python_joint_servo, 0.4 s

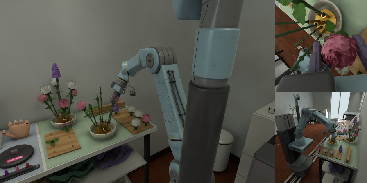R joints 13 27 2 87 8 90 -86, 584 8 174, 1 57 -82, 60 -66 -45, 51. Torso joints 357. Base. Camera -179 392 534, 76 -55 -35, -59 -81 0
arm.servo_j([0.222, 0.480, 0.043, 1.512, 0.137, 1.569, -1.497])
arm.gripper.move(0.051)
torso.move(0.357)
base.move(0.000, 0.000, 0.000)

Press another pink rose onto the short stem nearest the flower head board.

arm.servo_j([0.210, 0.482, 0.044, 1.553, 0.166, 1.516, -1.490])
arm.gripper.move(0.042)
